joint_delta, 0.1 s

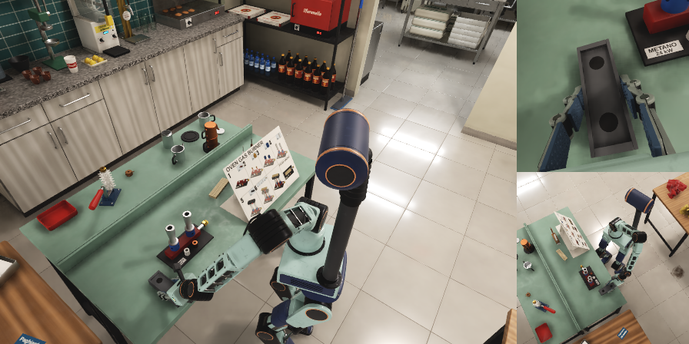R joints -78 49 -32 113 120 -23 133, 490 286 28, 66 -23 -71, -33 -94 0, 53. Torso joints 370. Base. Camera -18 810 1199, 22 -72 -66, -96 -30 1

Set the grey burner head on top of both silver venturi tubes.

R496456477538464537492490 B500500500
